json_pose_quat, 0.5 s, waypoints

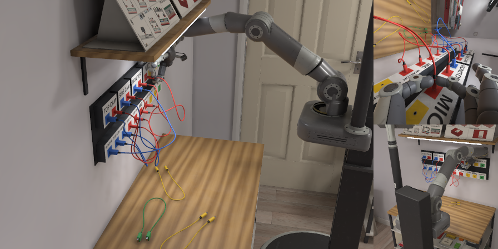R 771 221 1228, 3 84 -53, -4 53 84, 3, tips 0 -17 157, 30 94 176, 0 9 160, -30 96 176. Base. Camera -6 1846 1852, 32 -85 -42, -93 -36 1
{"arm": {"position": [0.771, 0.221, 1.228], "rotation": [0.024, -0.011, 0.876, 0.482], "gripper": 0.003, "thumb": [0.000, -0.017, 0.157], "index": [0.030, 0.094, 0.176], "middle": [0.000, 0.009, 0.160], "ring": [-0.030, 0.096, 0.176]}, "base": [0.000, 0.000, 0.000]}

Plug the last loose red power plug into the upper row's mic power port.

{"arm": {"position": [0.782, 0.221, 1.229], "rotation": [0.033, -0.006, 0.877, 0.480], "gripper": 0.000, "thumb": [0.000, 0.001, 0.146], "index": [0.030, 0.095, 0.176], "middle": [0.000, -0.020, 0.138]}, "base": [0.000, 0.000, -0.001]}
